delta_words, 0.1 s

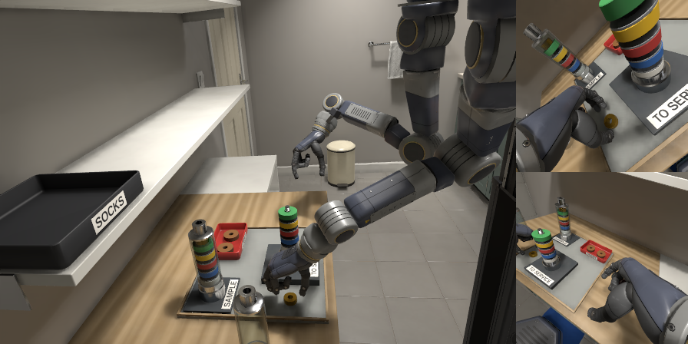R 115 452 994, 2 91 -42, -100 0 -5, 45, tips 15 6 125, 15 87 125, 6 44 74, -10 40 66, -21 39 59. L 15 585 635, 0 100 0, 95 0 -32, 46, tips 15 -16 124, 24 -77 126, 6 -77 125, -10 -40 66, -21 -39 59. Base. Camera 632, -4 40 92, 99 10 0

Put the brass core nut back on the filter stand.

R right 0 close 1t501500500i500500500m500500500r500500500l500500500 L left 1 down 16 tipaway 0 close 1t500498500i500502500m500502500r500500500l500501500 B500500500
